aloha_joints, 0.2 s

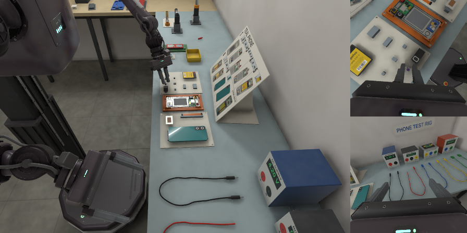R joints 2 102 -93 139 73 -22 -117, 322 -384 222, 88 -15 -46, -20 -98 -7, 110. L joints 58 73 -104 99 -25 2 -130, 409 297 25, 24 -39 -89, -85 -52 0, 19. Torso joints 817. Base. Camera 412 -585 681, 4 69 -73, 100 -5 0
[1.008, 1.280, -1.810, 1.726, -0.438, 0.041, -2.270, 0.17, 0.027, 1.777, -1.617, 2.429, 1.282, -0.384, -2.045, 1.00, 0.817, 0.000, 0.000, 0.000]

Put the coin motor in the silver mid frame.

[1.010, 1.279, -1.809, 1.724, -0.442, 0.043, -2.269, 0.15, 0.027, 1.777, -1.617, 2.429, 1.281, -0.384, -2.045, 1.00, 0.817, 0.000, 0.000, 0.000]
